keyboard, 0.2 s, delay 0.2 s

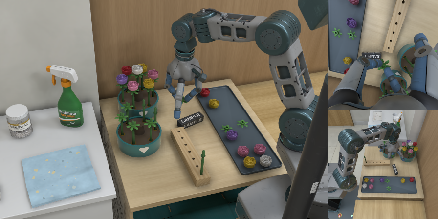R 78 896 1171, 0 100 0, -98 0 19, 13, tips 0 -16 157, 107 0 150, 0 16 157, -109 0 150. Base. Camera 1059, 1 63 78, 100 -2 0

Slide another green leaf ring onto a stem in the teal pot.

> a32 r4 s16 e1 x13
